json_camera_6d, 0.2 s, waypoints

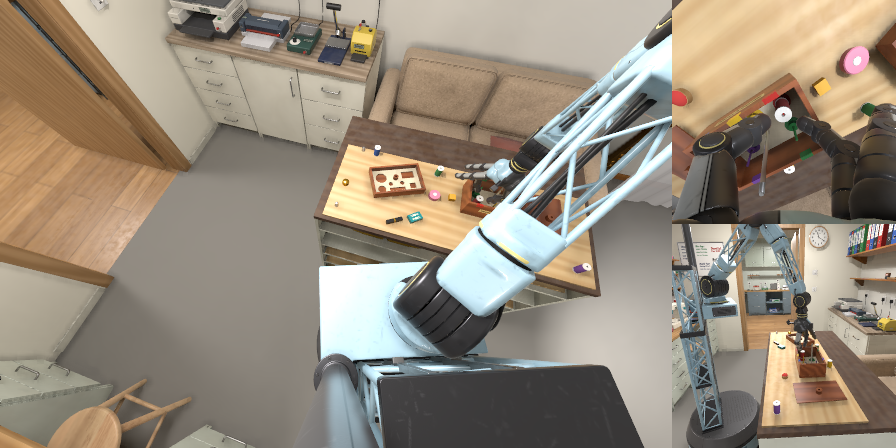R 575 -117 974, -4 38 92, -61 -74 28, 34, tips 0 -30 176, 30 118 163, 0 28 178, -30 122 160. Camera 952, 0 -43 -90
{"arm": {"position": [0.575, -0.117, 0.974], "rotation": [-0.789, 0.554, -0.267, -0.613, -0.740, 0.277], "gripper": 0.034, "thumb": [0.000, -0.030, 0.176], "index": [0.030, 0.118, 0.163], "middle": [0.000, 0.028, 0.178], "ring": [-0.030, 0.122, 0.160]}}

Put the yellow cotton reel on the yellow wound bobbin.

{"arm": {"position": [0.586, -0.149, 0.932], "rotation": [-0.777, 0.567, -0.274, -0.628, -0.729, 0.272], "gripper": 0.042, "thumb": [0.000, -0.033, 0.176], "index": [0.030, 0.124, 0.158], "middle": [0.000, 0.032, 0.178], "ring": [-0.030, 0.124, 0.158]}}
